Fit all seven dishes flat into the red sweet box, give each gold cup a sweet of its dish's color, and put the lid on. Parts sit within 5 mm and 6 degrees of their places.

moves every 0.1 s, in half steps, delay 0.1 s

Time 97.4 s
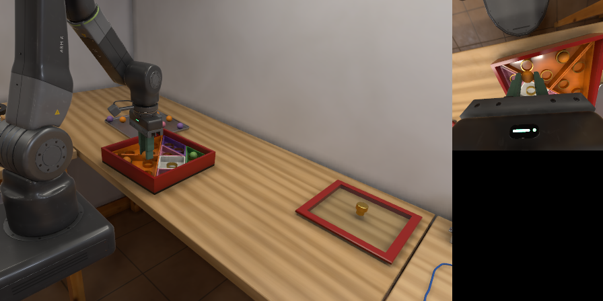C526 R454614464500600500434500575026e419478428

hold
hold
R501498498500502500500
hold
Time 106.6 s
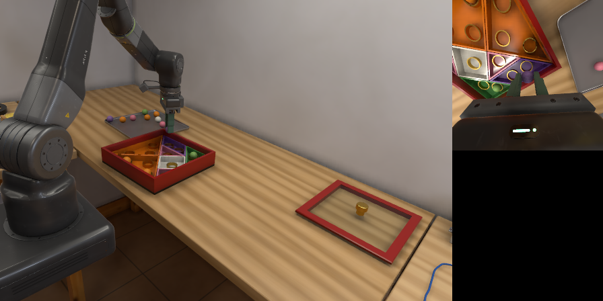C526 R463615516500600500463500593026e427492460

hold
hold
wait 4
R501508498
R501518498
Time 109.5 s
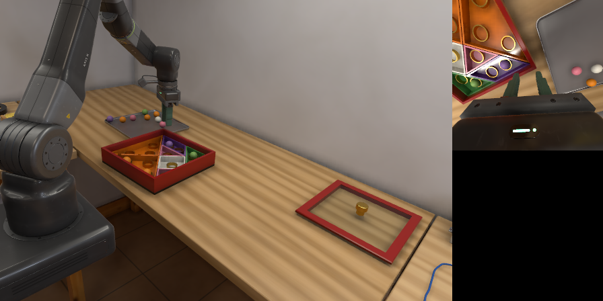C526 R457613535500600500452500587035e425497468

R458504617502474501500
R461512608502476501500
R472528584502484501500
R480540556502492501500
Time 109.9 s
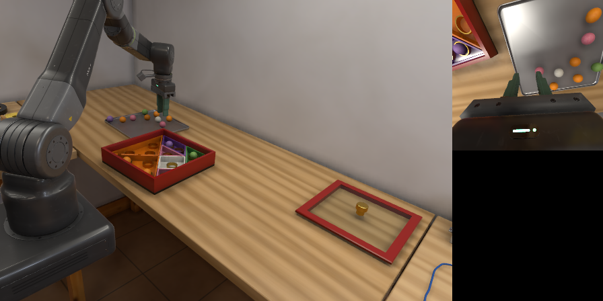C526 R449616560500600499436500577035e421509483

R490538527
R496526510
R500512500
hold
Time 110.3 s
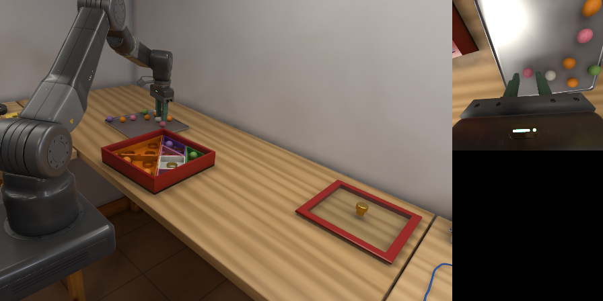C526 R447623566499600500434500575035e420518490

hold
hold
R499498497
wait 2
R499506497501498498500
R499514497
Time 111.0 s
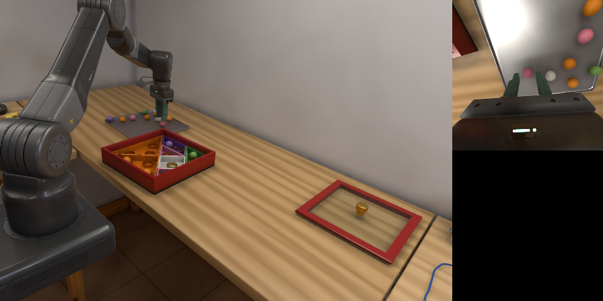C526 R447624566500600500434500575035e420518490

R499524497
R499528497
R499522497
R499514497
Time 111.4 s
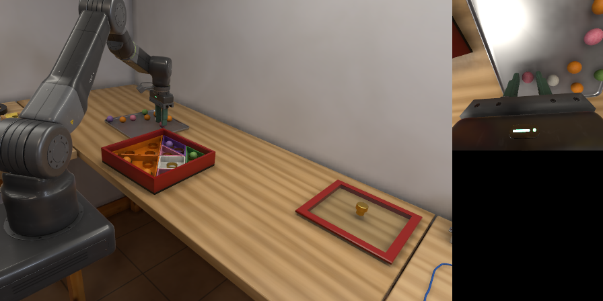C526 R447629566500600500434500575035e420520492

hold
hold
R499498497500500500497
R499498497500500500496
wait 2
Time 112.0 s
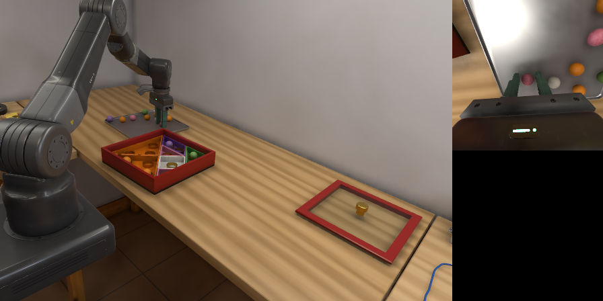C526 R447631566500600500434500575035e420521493

R502498497500500500497
hold
R501498498500500500497
hold
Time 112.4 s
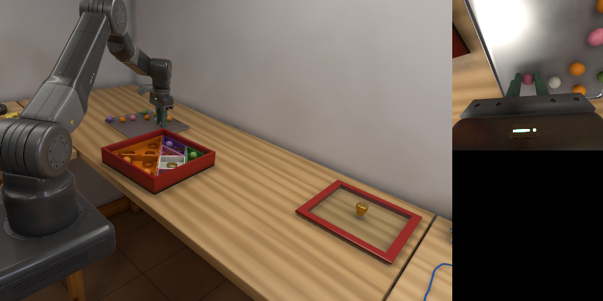C526 R447631566500600500434500575028e420521493

R499498497
hold
R499498497500500500497
R499498497500500500496
R499498497500500500508
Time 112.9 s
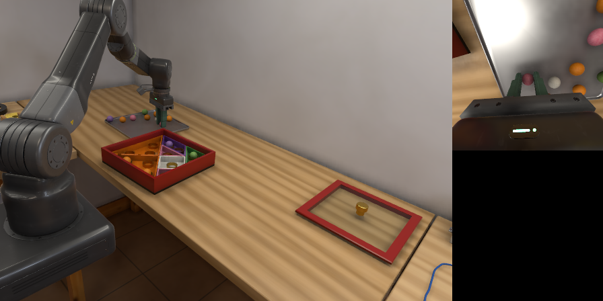C526 R447631566500600500434500575024e420521493

R499496497
R501486498
R501470498
R501442494501498498500
R503422483501494498500
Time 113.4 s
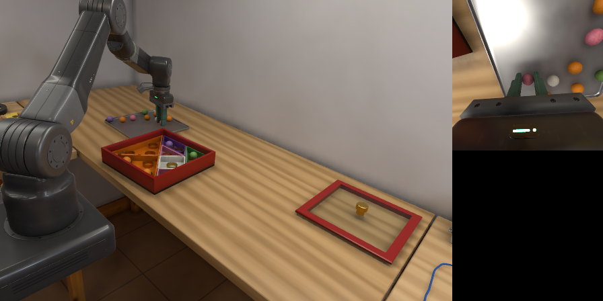C526 R447628566500600500434500575025e420520492

R511424448500482500500
R521438412499468502500
R526462394500454500500
R527486392500444500500
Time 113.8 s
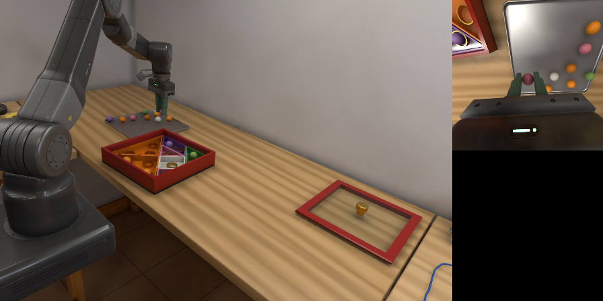C526 R449613556500600500424500565025e420507481

R526498394500440500500
R527498392498440499500
R525498391498438499500
R527498392500438500500
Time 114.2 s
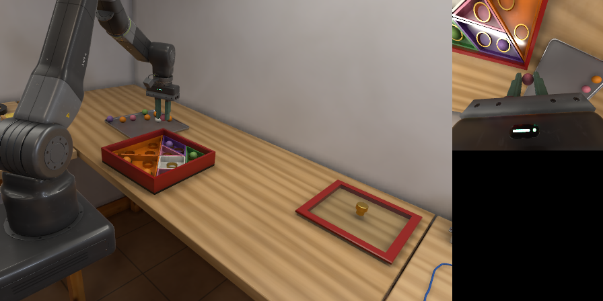C526 R455611532500600501403500526025e422495466

R527498392500440500500
R526498394498440499500
R524498393498438499500
R524498393498438499500
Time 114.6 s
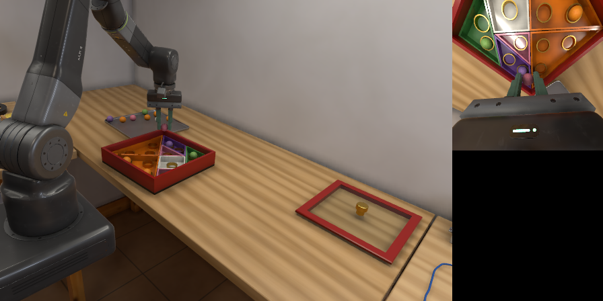C526 R460611509500600501402500479025e424487453

R526498394500438500500
R527500392500440500500
R526500389498448499500
R525502391498458499500
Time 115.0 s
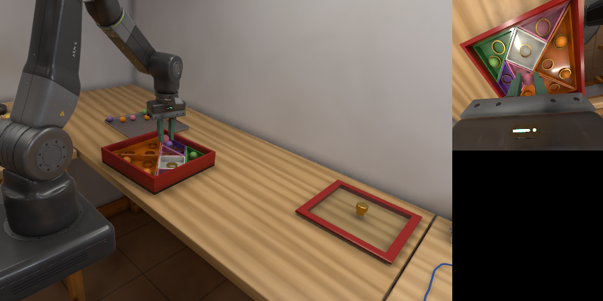C526 R465611485499600501422500437025e425482440

R523508406498474499500
R519514427498488499500
R511518455
R504518479
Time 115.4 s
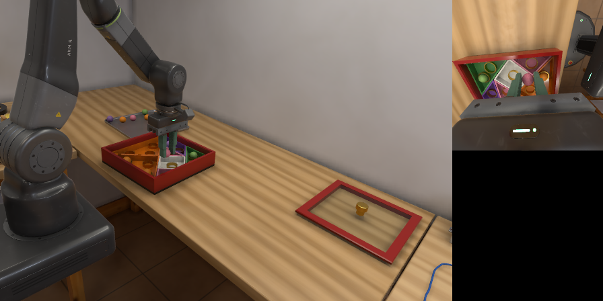C526 R470613465499600500437500422025e427480431

R500510493
hold
hold
R500500500
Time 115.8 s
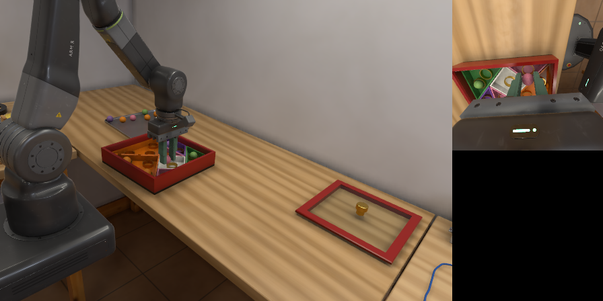C526 R470615462500600500438500422025e428480432

hold
hold
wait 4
R499500502
hold
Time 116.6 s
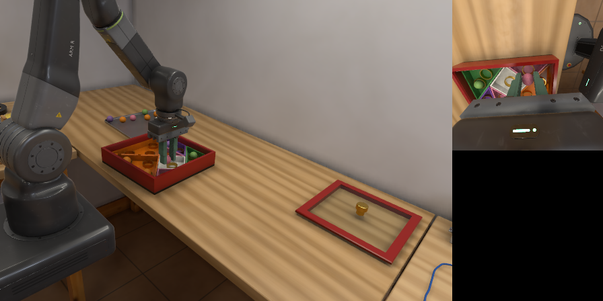C526 R470616462500600500437500422025e428480432

hold
hold
R498508499
R497520498
R497532498503502499500
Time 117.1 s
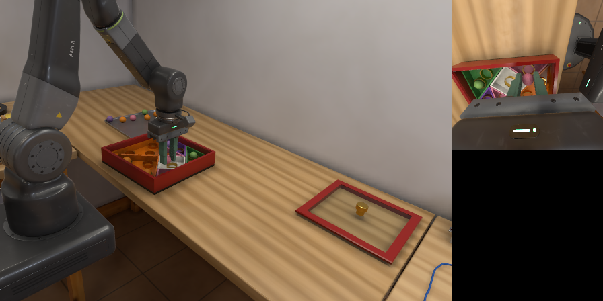C526 R470616462500600500437500422025e429481433

R497540498
R498538499
R498532499
R498524499
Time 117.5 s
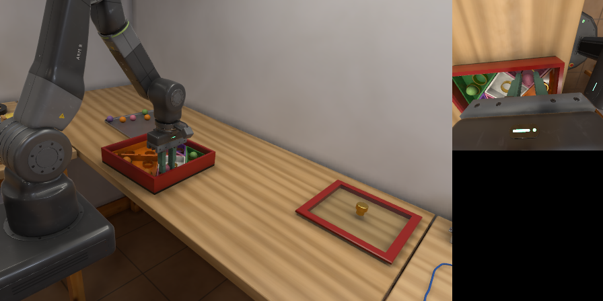C526 R470624462500600501437501423025e433484439

R498516499500500500510
R500508500500500500506
hold
hold
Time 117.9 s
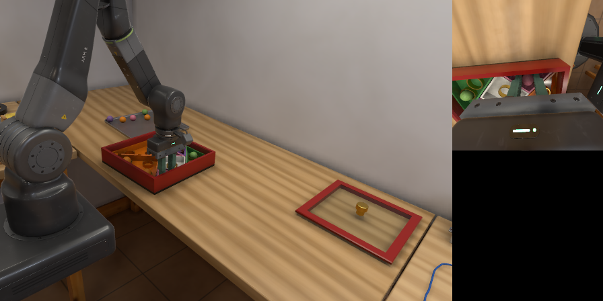C526 R470628462500600501437500423026e436486443

hold
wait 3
R498486499
R497470501
R495448511
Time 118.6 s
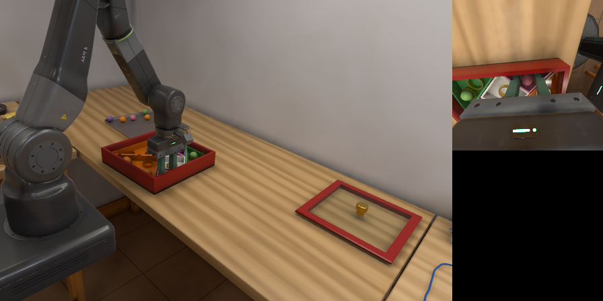C526 R470627462500600501437500423031e435485442

R491434530500500500507
R481444568498502499500
R472466603498506499500
R467486621500508500500
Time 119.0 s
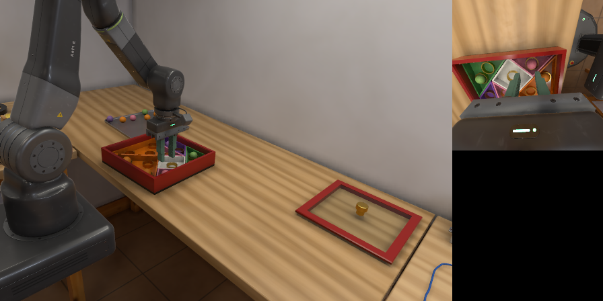C526 R468615470501600501436501423031e427481436

R466496623502510501500
R466500623502510501500
R466502623500510500500
R465502624500510500500
